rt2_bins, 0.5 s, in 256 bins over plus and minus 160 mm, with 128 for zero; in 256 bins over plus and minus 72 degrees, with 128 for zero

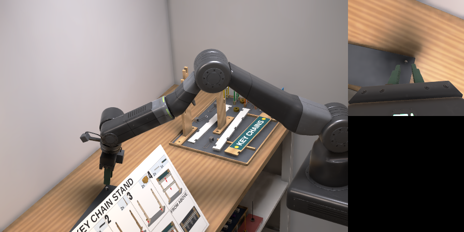R 720 330 75, 19 9 -98, 43 -90 0, 30. Base. Camera -242 1352 1107, 47 -72 -51, -86 -51 -8

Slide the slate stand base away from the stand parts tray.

0 134 130 100 128 128 128 186 128 128 128
